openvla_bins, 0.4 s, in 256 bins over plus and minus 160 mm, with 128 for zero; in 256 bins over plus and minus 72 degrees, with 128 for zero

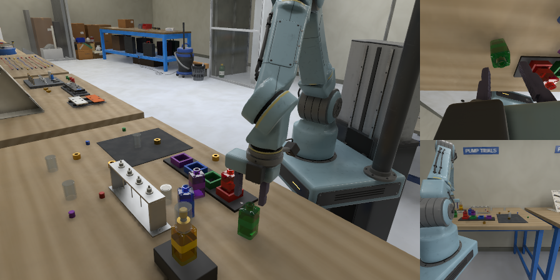R 102 119 602, -2 91 41, -80 -26 54, 46. Base. Camera 448, 2 -92 -40

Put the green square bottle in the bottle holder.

127 132 130 128 129 128 163 128 128 128
